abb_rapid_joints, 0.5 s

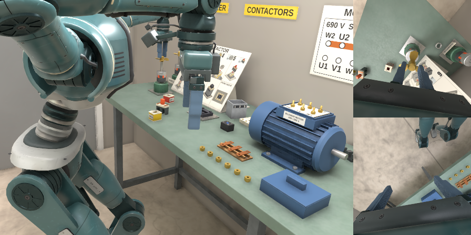R joints -2 115 23 129 -58 89 -136, 301 -311 1066, 0 0 -100, 0 100 0, 110. L joints 69 99 -59 65 89 -101 -71, 259 717 1000, 0 0 -100, 61 79 0, 31. Torso joints 357. Base. Camera 232 -865 1264, 7 93 -36, 100 -6 5
T_ROB_R: MoveAbsJ [-2.0,114.8,22.6,128.7,-58.4,89.1,-136.0], vmax, fine, tool0;
T_ROB_R: g_MoveTo 110.0;
T_ROB_L: MoveAbsJ [69.2,99.0,-59.0,64.7,88.6,-100.7,-70.9], vmax, fine, tool0;
T_ROB_L: g_MoveTo 30.7;
Set_torso [356.6];
Set_base [0.0,0.0,0.0];

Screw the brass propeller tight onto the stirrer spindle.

T_ROB_R: MoveAbsJ [-2.0,114.7,22.5,128.8,-58.5,89.0,-136.0], vmax, fine, tool0;
T_ROB_L: MoveAbsJ [74.2,98.3,-62.6,64.4,87.1,-101.8,-2.5], vmax, fine, tool0;
Set_torso [357.5];
